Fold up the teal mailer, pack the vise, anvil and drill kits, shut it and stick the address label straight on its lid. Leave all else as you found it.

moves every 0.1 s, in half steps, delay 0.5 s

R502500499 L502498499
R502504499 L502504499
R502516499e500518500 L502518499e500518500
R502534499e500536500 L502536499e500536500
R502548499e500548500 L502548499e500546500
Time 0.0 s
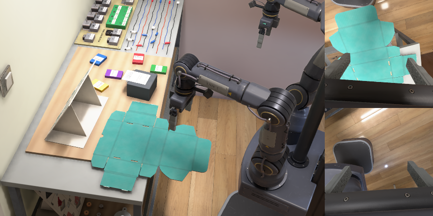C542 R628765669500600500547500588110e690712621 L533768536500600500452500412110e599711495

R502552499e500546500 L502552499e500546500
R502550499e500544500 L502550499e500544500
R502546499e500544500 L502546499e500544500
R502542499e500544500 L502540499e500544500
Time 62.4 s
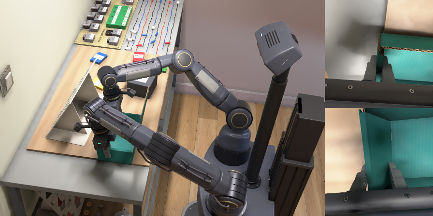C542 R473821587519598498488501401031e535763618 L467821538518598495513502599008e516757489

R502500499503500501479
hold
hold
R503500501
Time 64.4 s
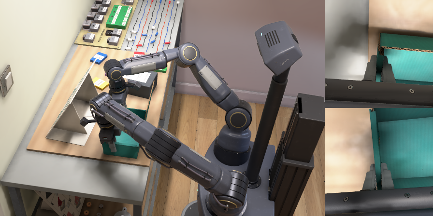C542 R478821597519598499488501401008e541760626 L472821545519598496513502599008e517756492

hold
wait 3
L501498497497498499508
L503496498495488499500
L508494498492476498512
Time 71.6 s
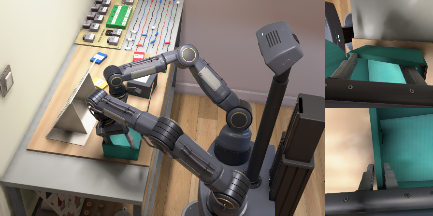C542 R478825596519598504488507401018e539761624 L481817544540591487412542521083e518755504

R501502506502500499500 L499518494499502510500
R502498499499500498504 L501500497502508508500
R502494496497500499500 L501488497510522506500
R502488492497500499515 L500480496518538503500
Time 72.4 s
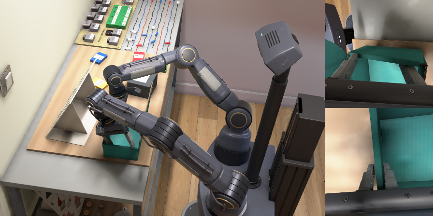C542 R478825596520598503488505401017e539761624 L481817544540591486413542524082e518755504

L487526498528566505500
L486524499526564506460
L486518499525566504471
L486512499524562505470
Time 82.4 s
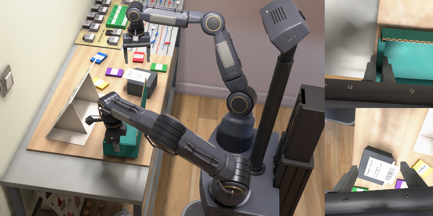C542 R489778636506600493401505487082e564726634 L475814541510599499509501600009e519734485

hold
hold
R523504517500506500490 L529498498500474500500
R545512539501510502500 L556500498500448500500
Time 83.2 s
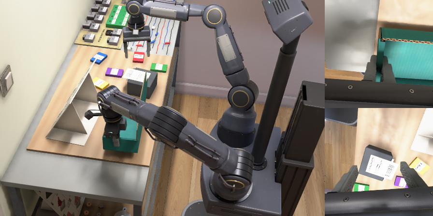C542 R489772637506600493401505487082e564718634 L476808541510599499507500600009e519726485

R554514550501514502500 L561500527502434499500
R556514549501514502500 L557500532502436499500
R554516550499514503500 L554500538500436500500
R554516550498514501500 L550500543500434500500
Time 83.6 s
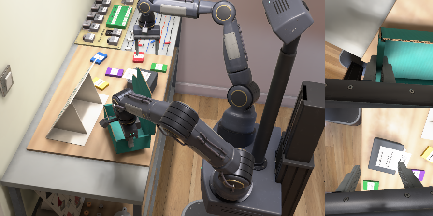C542 R500776647504600492400504497072e574715636 L490809542509599504463500593009e527718483

R554514550498514501500 L545502550502434499500
R553514548501512502500 L537502553502434499500
R553514548501512502500 L529502555502434499500
R554516550498514501500 L524504555501434502500
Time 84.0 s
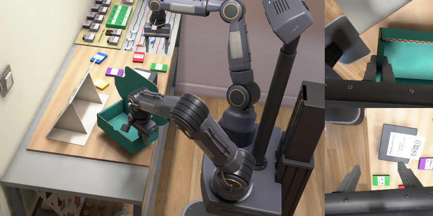C542 R511779657502600491400503507072e582712637 L502810548507599508425500566009e534713485

R552518546498514501500 L517506557501436502500
R551526545498514501500 L509508560501434502500
R543538535499514503500 L501510559502434499500
R536552528501514502500 L496510558502434499500
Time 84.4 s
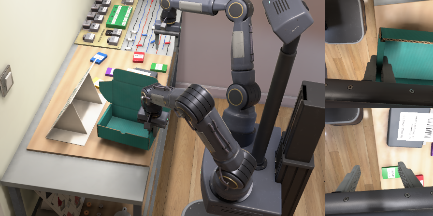C542 R522783668500600490401501516072e589711636 L510810558503599510403500523009e538710492

R524564514500514500500 L490510554501434502500
R514570504498514501500 L483510551501434502500
R508572498498512501500 L477508548501436502500
R507572496498512501500 L470508545503434501500
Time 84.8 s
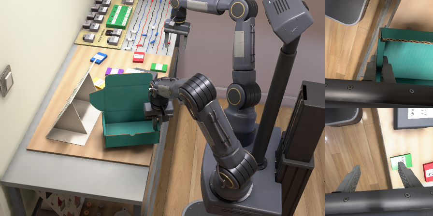C542 R532788678498599489404501526072e592710636 L513812571497599510403499477009e540709504

R508572498498514501500 L464508539501434502500
R510568497498514501500 L459510533500434500500
R505540497 L458514526500436500500
R502514496 L456518520501438502500
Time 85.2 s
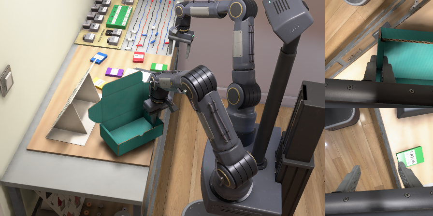C542 R536802681496599488407500536072e592712639 L510815582493599508424500435009e542711517

L472518511501460502500
L489516501500484500521
hold
hold
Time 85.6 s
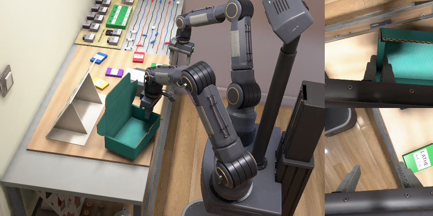C542 R538816681494599487410501544072e590715643 L502817591490599504462500408009e543716530

L503498498
hold
hold
L501496497
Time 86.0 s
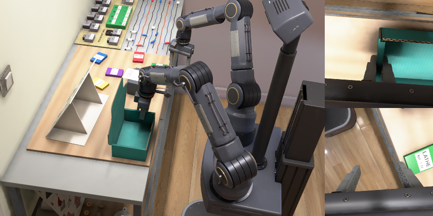C542 R537817681494599487410500544072e590715644 L497821593490599501486500401009e542721537

L501480497
L501460497
L502440499
L503426494500504500506
L512416468500516500500
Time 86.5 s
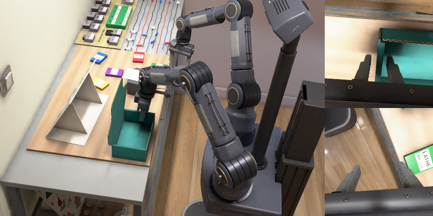C542 R537817681494599487410500544072e590715644 L497821593489599501485500401030e542721537

L516414436502528499500
L506434402503534501500
L490464381503534501500
L481484370502536499500
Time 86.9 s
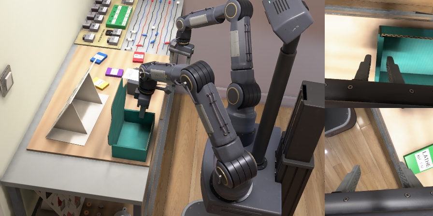C542 R537817681494599487410500544072e590715644 L497814593489599501485500401030e543719535

L480488371502536499500
L480488371503536501500
L480488371503534501500
L480488369503534501500
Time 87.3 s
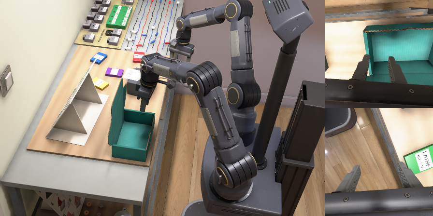C542 R537817681494599487410500544072e590715644 L499798582490599504469501405036e547709520

L480488371501534502500
L479488369502536503500
L480488371502536503500
L479488369504536502500
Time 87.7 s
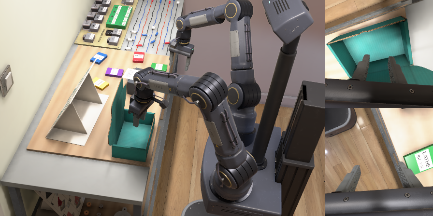C542 R537817681494599487410500544072e589716644 L494795556491599509446503416036e548704498

L479488369504536502500
L478488368503536505500
L482490379503534505500
L490492425502522503500
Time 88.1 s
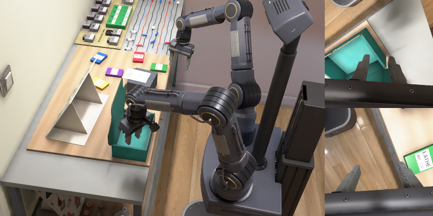C542 R537817681494599487410500544072e589716644 L490793529493599513427504432036e554704481

L498498471
hold
hold
hold
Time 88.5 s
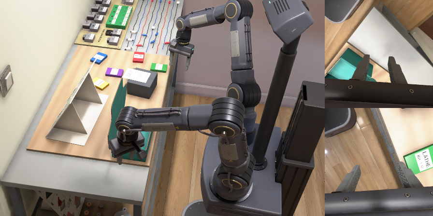C542 R537817681494599487410500544072e589716644 L485790502494598518412504452036e559704472

hold
B500497502
B500489509
B500477519
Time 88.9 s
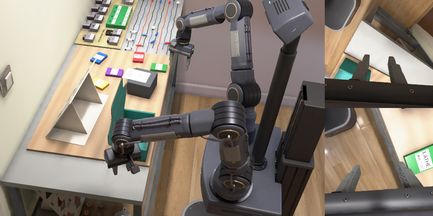C542 R537817681494599487410500544072e589716644 L484790493495598520408503461036e559704470

B501464529
B502452537
B502443544
B502438549
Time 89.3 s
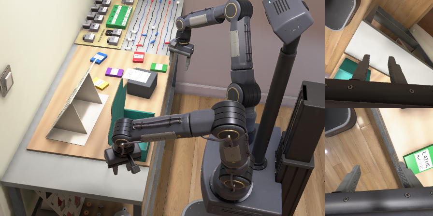C542 R537817681494599487410500544072e589716644 L484790493495598519408503461036e559704470

L502498499 B503434553
B503433554
B503434553
B503436551
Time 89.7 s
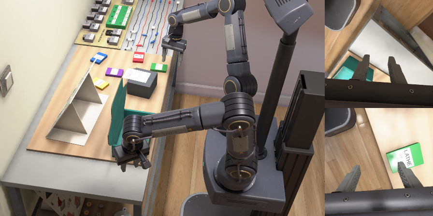C542 R527817690495599487407500536072e584716656 L491790498493598519412503453036e567704480

B503443545
B502451539
R502498496501502502500 B501461532
B500474521
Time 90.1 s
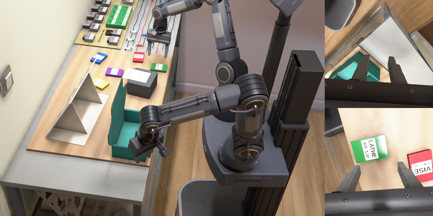C542 R509817704497599486402500521072e570716678 L502790509490598518420503440036e579704502

B500486512
hold
hold
hold
